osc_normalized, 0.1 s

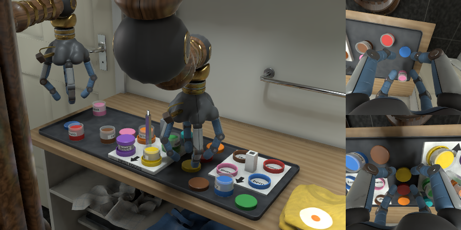R 514 -102 46, 0 0 -100, 77 63 -1, 62, tips 0 -41 179, 41 0 179, 0 41 179, -41 0 179. L 540 348 122, 0 0 -100, -74 67 0, 61, tips 0 40 179, 41 0 179, 0 -40 179, -40 0 178. Base. Camera -342 -539 571, 80 46 -39, 50 -86 1

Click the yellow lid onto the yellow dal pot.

[0.001, -0.004, -0.033, 0.000, 0.000, 0.000, 0.37, 0.000, 0.000, 0.000, 0.000, 0.000, 0.000, 0.000, 0.000, 0.000, 0.000, 0.000, 0.000, 0.000, 0.000, 0.000, 0.000, 0.000, 0.000, 0.38, 0.000, 0.000, 0.000, 0.000, 0.000, 0.000, 0.000, 0.000, 0.000, 0.000, 0.000, 0.000, 0.000, 0.000, 0.000]
